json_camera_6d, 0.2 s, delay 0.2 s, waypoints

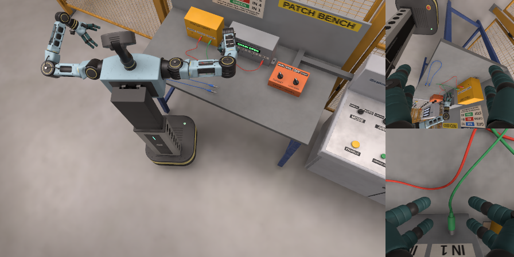R 241 -503 1941, 13 31 94, -87 -42 25, 50, tips 19 -33 119, 19 33 119, -19 33 119, -19 -33 119. L -620 -582 1835, 62 27 74, 2 -94 33, 112, tips 19 66 131, 19 -66 131, -19 -66 131, -19 66 131. Base. Camera 2659, -12 -33 -94
{"right": {"position": [0.241, -0.503, 1.941], "rotation": [-0.472, 0.855, -0.214, -0.872, -0.418, 0.254], "gripper": 0.050, "thumb": [0.019, -0.033, 0.119], "index": [0.019, 0.033, 0.119], "middle": [-0.019, 0.033, 0.119], "ring": [-0.019, -0.033, 0.119]}, "left": {"position": [-0.620, -0.582, 1.835], "rotation": [-0.785, 0.190, 0.590, 0.021, -0.944, 0.331], "gripper": 0.112, "thumb": [0.019, 0.066, 0.131], "index": [0.019, -0.066, 0.131], "middle": [-0.019, -0.066, 0.131], "ring": [-0.019, 0.066, 0.131]}, "base": [0.000, 0.000, 0.000]}

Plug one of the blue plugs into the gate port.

{"right": {"position": [0.183, -0.471, 1.901], "rotation": [-0.809, 0.581, -0.095, -0.576, -0.748, 0.330], "gripper": 0.090, "thumb": [0.019, -0.053, 0.131], "index": [0.019, 0.053, 0.131], "middle": [-0.019, 0.053, 0.132], "ring": [-0.019, -0.053, 0.132]}, "left": {"position": [-0.620, -0.582, 1.835], "rotation": [-0.784, 0.197, 0.589, 0.013, -0.943, 0.332], "gripper": 0.112, "thumb": [0.019, 0.066, 0.131], "index": [0.019, -0.066, 0.131], "middle": [-0.019, -0.066, 0.131], "ring": [-0.019, 0.066, 0.131]}, "base": [0.001, 0.000, 0.000]}
